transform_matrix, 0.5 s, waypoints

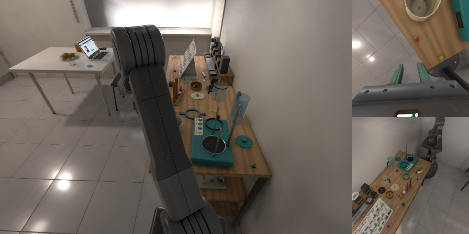R 541 263 195, 0 0 -100, -40 -91 0, 36. Base. Camera -85 15 780, 76 12 -64, 15 -99 0
matrix: 0.914 -0.405 -0.004 0.541 -0.405 -0.915 0.004 0.263 -0.005 -0.002 -1.000 0.195; gripper: 0.036
base: 0.000 0.000 0.000

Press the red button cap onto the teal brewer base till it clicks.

matrix: 0.784 -0.620 0.003 0.573 -0.620 -0.784 0.004 0.211 0.000 -0.005 -1.000 0.058
